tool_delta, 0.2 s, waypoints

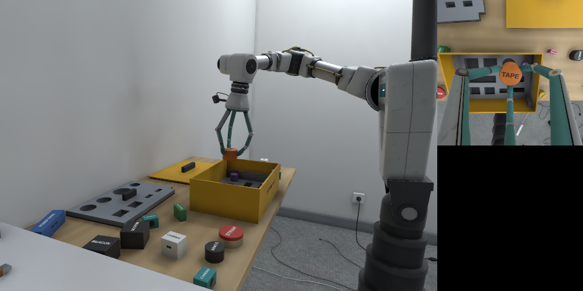R 46 195 915, -11 99 5, 79 6 61, 47, tips 0 -29 199, 27 16 199, -25 14 199. Base. Camera 343, 0 19 98, 100 -2 0

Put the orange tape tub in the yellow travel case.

R495499507501499499485t500510498i487491497m514492496 B500500500
